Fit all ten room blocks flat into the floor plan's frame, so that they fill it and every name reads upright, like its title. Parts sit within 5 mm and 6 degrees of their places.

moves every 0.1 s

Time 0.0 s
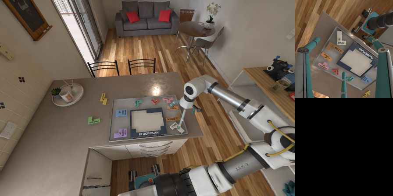C553 R556676345499600500402499479175t500404700i583548700m417548700e613596277

R499499499
R503502499t500506500i495497500m505497500
R508506500t500512500i490494500m510494500
R519514503t500512500i490494500m510494500
R530522505t500511500i491495500m509495500
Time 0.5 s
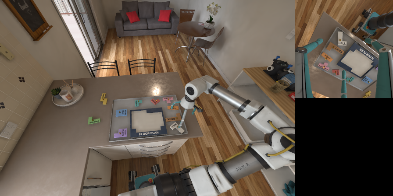C553 R559678345499600500402499479156t500416700i573542700m427542700e615598276

R538528507t500511500i490495500m510495500
R541529507t500511500i491495500m509495500
R533522506t500511500i491495500m509495500
R520512503t500511500i491494500m509494500
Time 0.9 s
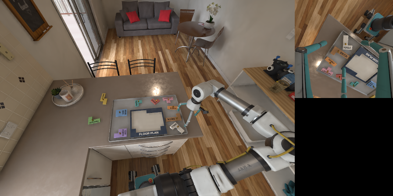C553 R571687348499600499402499479129t500430700i562536700m438536700e622606275

Rt500511500i491494500m509494500
Rt500511500i490494500m510494500
Rt500511500i490495500m510495500
Rt500511500i490495500m510495500
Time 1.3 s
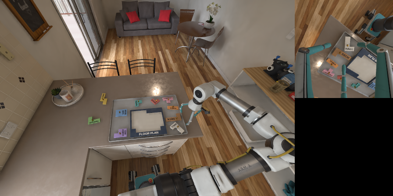C553 R573689348499600499402499479099t500445700i549528700m451528700e622607275

Rt500512500i490494500m510494500
Rt500512500i490494500m510494500
R498498498t500512500i490494500m510494500
R498497498t500512500i489494500m511494500
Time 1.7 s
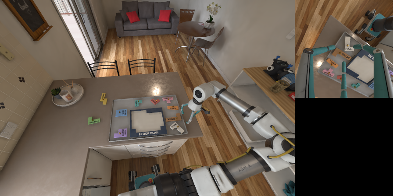C553 R573689348499600499402499479069t500461700i536521700m464521700e622607275

Rt500513500i489494500m511494500
Rt500513500i489494500m511494500
Rt500511500i489494500m511494500
Ri491494500m509494500
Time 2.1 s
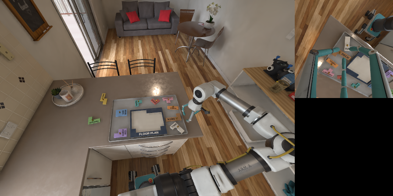C553 R573688348499600499402499479036t500478700i522513700m478513700e622607274

R499499498i495497500m505497500
Rt500505498i495497498m505497498
R500499498t500501500i499499500m501499500
R502499498500501500500t500499500
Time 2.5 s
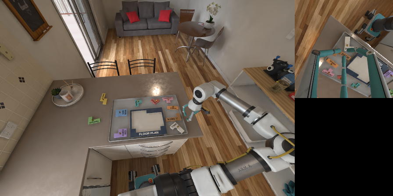C553 R573688348499600500402499479022t500483699i515509699m485509699e623607274

R506499498501502500500
R510500498501503501500
R514501497501504501500
R517503497501505502500
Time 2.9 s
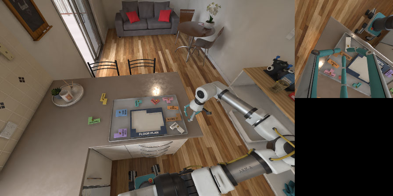C553 R576688348498600500402499482025t500481699i516509700m484509700e625609272

R520504497501506502500
R522506496501506503500
R523508495501507503500
R523511495501507504500e518532485
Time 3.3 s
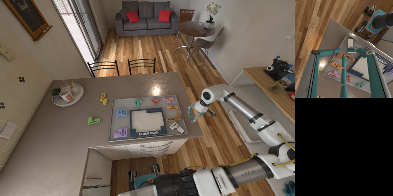C553 R583691347495600502401495488025t500481699i516509700m484509700e629615268

R521514495500507504500e518535487
R519517496500506505500e517539491
R516520497499505505500e516540492
R512523498499504505500e515542494
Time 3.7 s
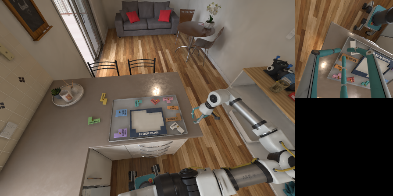C553 R589696346490599502401490496025t500481699i516509700m484509700e635626264

R507525499499503505500e512544500
R501526502499502505500e510544504
R496526504498501504500e507544510
R490526506498500504500e504542514
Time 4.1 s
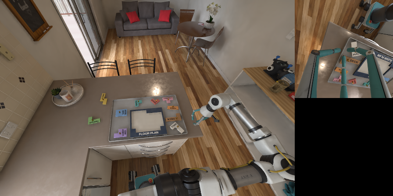C553 R590705347483599501401484499025t500481699i516509700m484509700e638641265

R485525509498498503500e501538519
R481524511499497502500e499534522
R478521513499496501500e496530526
R475518514499495500500e493528528
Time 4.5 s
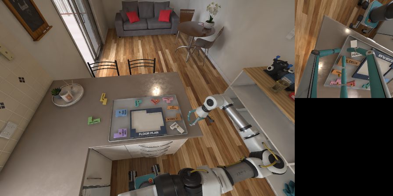C553 R585713350481598499402480496025t500481699i516509700m484509700e638653271

R473514515499494499500
R472511516500493498500e490521533
R472507517500493496500e489510533
R474503517501493495500e488502531
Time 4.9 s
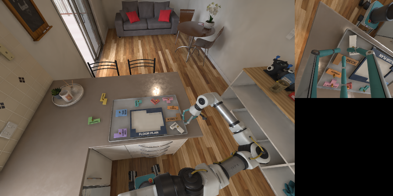C553 R576718355482598496402482489025t500481699i516509700m484509700e634661282

R475500517501493494500e487498531
R476498516502493494500e486497530
R479496515502494494500e487497526
R482495513502494493500e488495523
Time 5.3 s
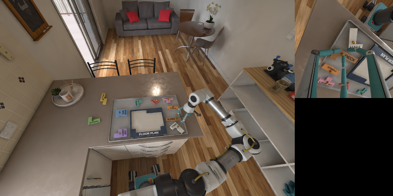C553 R569718361489599496402489482025t500481699i516509700m484509700e630660292

R485494512502495493500e489493520
R487493511502496494500e489492519
R490493510502497495500e491492515
R492493507502497495500e494493510
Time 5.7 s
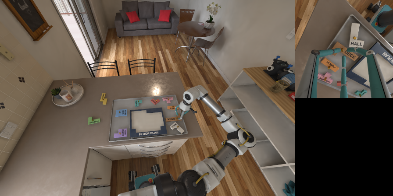C553 R566716365496600498403496476025t500481699i516509700m484509700e626657299

R494494505
R495495503502498497500
hold
hold
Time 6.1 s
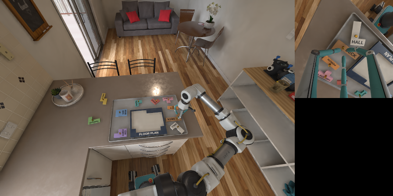C553 R565715367500600500403500474025t500481699i516509700m484509700e624656302

R499498499
R499498499500500500500
hold
hold
R499502499
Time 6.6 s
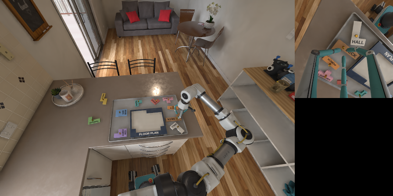C553 R565715367500600500403500474025t500481699i516509700m484509700e624656302

R499507499
R499514500
R499520500
R499524500
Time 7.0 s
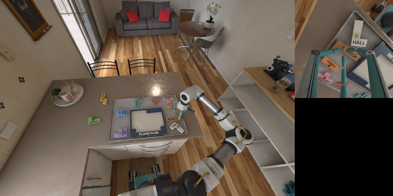C553 R565720367500600500403500474025t500481699i516509700m484509700e624657302

R499525500
R499523500
R499521500
R499517499
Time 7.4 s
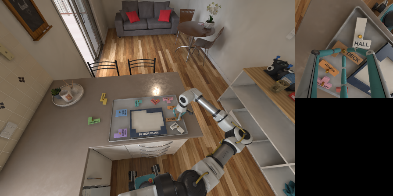C553 R565728367500600500403500474025t500481699i516509700m484509700e624659302

R499514498
R499509498
R499505499
R499502499
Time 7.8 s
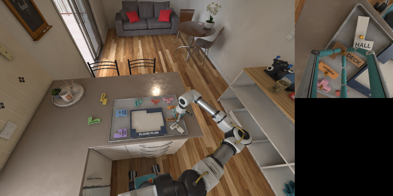C553 R564732367500600500403500474025t500481699i516509700m484509700e624660301

hold
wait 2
Rt500502500i497499500m503499500
Rt500505500i495497500m505497500
Ri495497500m505497500
